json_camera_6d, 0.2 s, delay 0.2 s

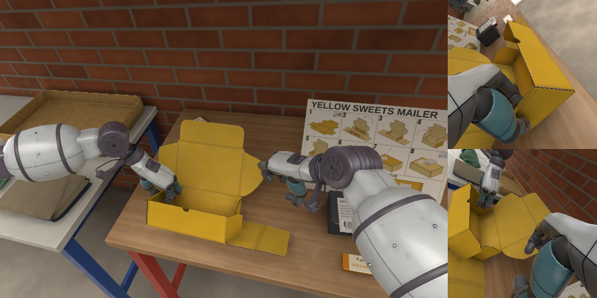R 146 106 775, 0 60 80, -65 -61 45, 27, tips 24 25 134, 25 91 135, 9 54 93. L -195 155 945, -1 67 74, -98 -16 13, 5, tips 22 -46 152, 30 -70 153, 6 -73 154. Base. Camera 835, -12 -71 -69
{"right": {"position": [0.146, 0.106, 0.775], "rotation": [-0.762, 0.519, -0.388, -0.648, -0.612, 0.454], "gripper": 0.027, "thumb": [0.024, 0.025, 0.134], "index": [0.025, 0.091, 0.135], "middle": [0.009, 0.054, 0.093]}, "left": {"position": [-0.195, 0.155, 0.945], "rotation": [-0.207, 0.721, -0.661, -0.978, -0.157, 0.134], "gripper": 0.005, "thumb": [0.022, -0.046, 0.152], "index": [0.030, -0.070, 0.153], "middle": [0.006, -0.073, 0.154]}, "base": [0.000, 0.000, 0.000]}

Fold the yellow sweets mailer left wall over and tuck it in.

{"right": {"position": [0.146, 0.106, 0.775], "rotation": [-0.762, 0.519, -0.387, -0.648, -0.611, 0.454], "gripper": 0.026, "thumb": [0.024, 0.025, 0.134], "index": [0.025, 0.091, 0.135], "middle": [0.009, 0.055, 0.092]}, "left": {"position": [-0.204, 0.154, 0.958], "rotation": [-0.204, 0.856, -0.474, -0.978, -0.157, 0.137], "gripper": 0.000, "thumb": [0.024, -0.068, 0.143], "index": [0.029, -0.055, 0.147], "middle": [0.006, -0.064, 0.150]}, "base": [0.000, 0.000, 0.000]}
